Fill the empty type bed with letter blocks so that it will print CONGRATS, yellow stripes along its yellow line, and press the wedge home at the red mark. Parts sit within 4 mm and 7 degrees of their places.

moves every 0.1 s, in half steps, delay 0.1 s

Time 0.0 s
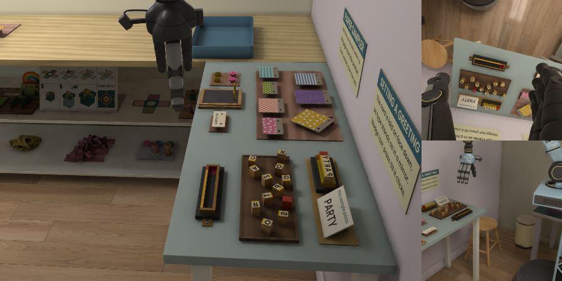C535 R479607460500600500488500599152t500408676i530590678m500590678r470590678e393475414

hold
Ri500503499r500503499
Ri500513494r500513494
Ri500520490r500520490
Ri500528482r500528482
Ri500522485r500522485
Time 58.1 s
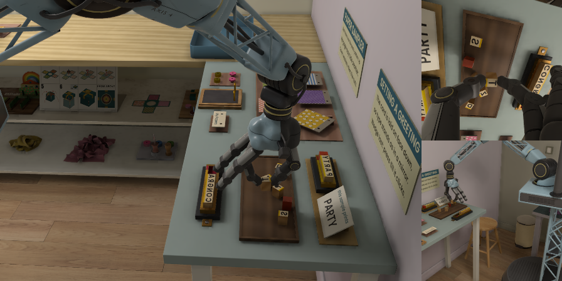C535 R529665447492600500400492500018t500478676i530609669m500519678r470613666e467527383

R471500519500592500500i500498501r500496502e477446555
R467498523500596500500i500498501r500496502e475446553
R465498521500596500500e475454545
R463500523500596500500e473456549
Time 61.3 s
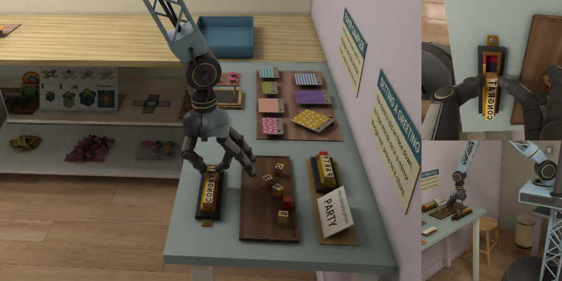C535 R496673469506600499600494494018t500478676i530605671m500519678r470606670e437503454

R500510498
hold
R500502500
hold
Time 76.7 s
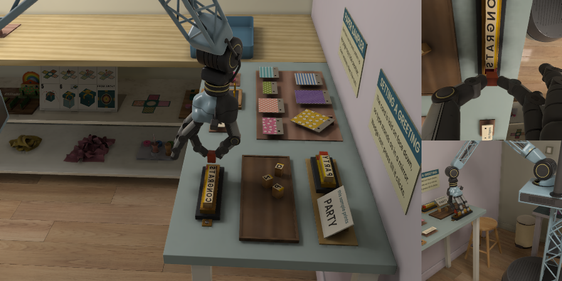C535 R497667478491600500401491507015t500480675i530594676m500519677r470596676e461515408

R500502498500498500500
R502508498502498498500
R502514498502498498500
R502518498
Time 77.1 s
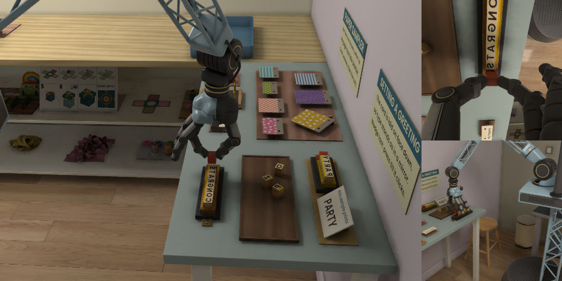C535 R497668477492600501401492506015t500480675i530594676m500519677r470596676e461515408

R500522500
R500524500
R498522500
R500520500
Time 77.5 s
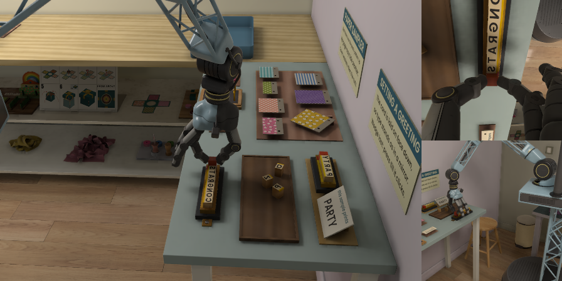C535 R497673477492600501401492506015t500480675i530594676m500519677r470596676e463518409

R500520500
R500520498
R500518498
R500520498
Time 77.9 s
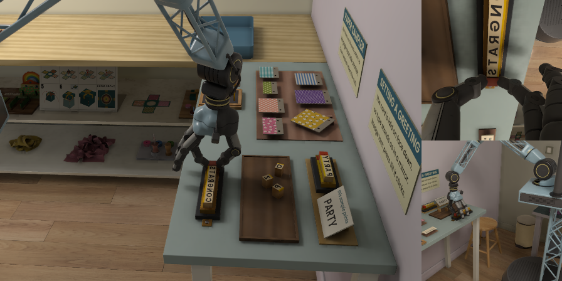C535 R497676477492600501400492506015t500481675i530594676m500519677r470596676e464520410

R500522498
R498524498
hold
hold
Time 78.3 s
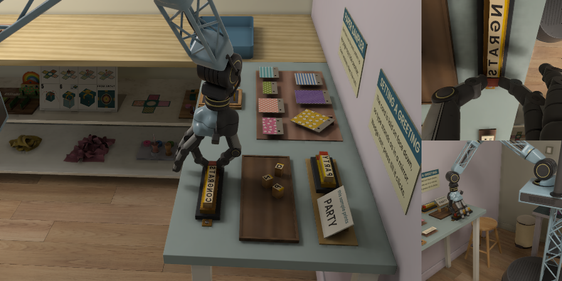C535 R497676477492600501400492506014t500482674i530594676m500520676r470596676e465520410

hold
R498518498
R498514498
R498508498
R498502498
R498498498
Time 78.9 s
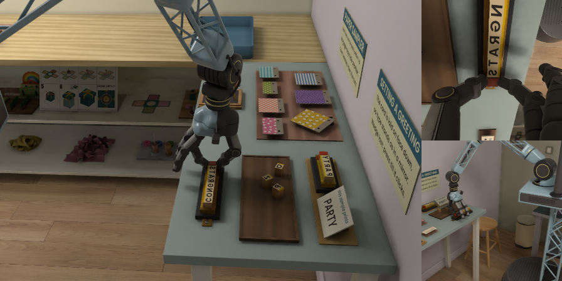C535 R497676477492600501400492506015t500481674i530594676m500519677r470596676e465520410

R498496500
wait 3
R500500498t500521491m500467485r500499500
Rt500507497m500488496
Rt500499500m500499500r500501500
Rm500501500r500501500
hold
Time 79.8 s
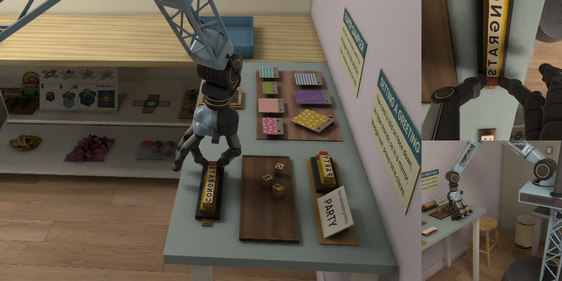C535 R497676477492600501401492506017t500480675i530594676m500520677r470595676e464520410

Rt500500499
Rt500498500m500501500
hold
Rt500498500m500501499
Rt500499500
hold
R500492500t500495500i500510495m500505500r500509495e498496496
R498480500t500490501i500519489m500509501r500516491e494490492
R498454498t500487501i500520489m500512502r500521487e484472486
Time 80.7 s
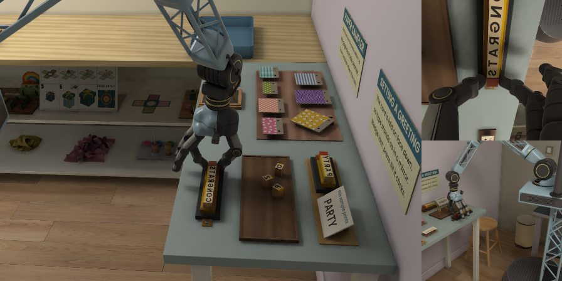C535 R497676477492600501401492506024t500476675i530596676m500523677r470597676e464520410

R498432492t500486501i500519487m500513501r500519487e475458475
R499414468t500488500i500512491m500511500e463442457
R496412438i500509493m500507500r500508493e454438439
R496412418500500500500m500503500e446434429
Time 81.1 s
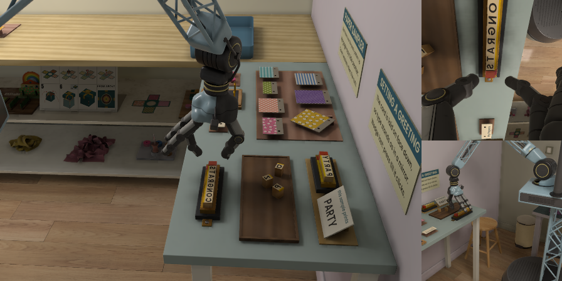C535 R497663475492600501400492506052t500462676i530619662m500537678r470620661e459512405

R494420414t500498500e446442429
R496442432i500501499
R497466452r500501499
R499488476
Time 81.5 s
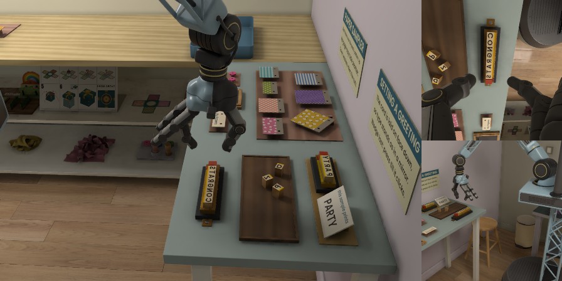C535 R496649460493600501400493506059t500458676i530624657m500540678r470624658e449500391

hold
hold
hold
hold
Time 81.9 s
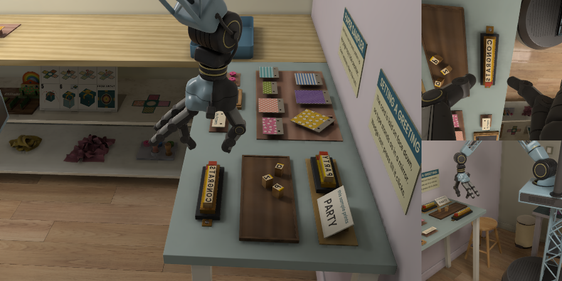C535 R496646456492600501400492506059t500458676i530625657m500540678r470625657e447498389

hold
hold
hold
hold
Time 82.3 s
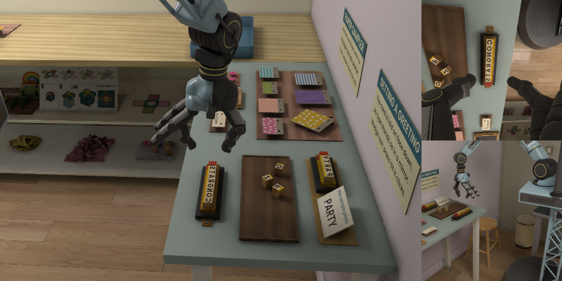C535 R496646456492600501400492506059t500458676i530625657m500540678r470625657e447499389

hold
hold
hold
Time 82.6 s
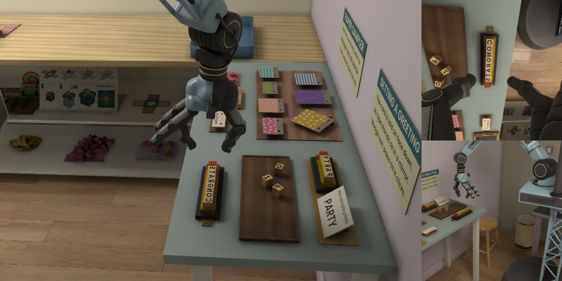C535 R496646456492600501400492506059t500458676i530625657m500540678r470625657e447499389

hold
hold
hold
hold
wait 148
done
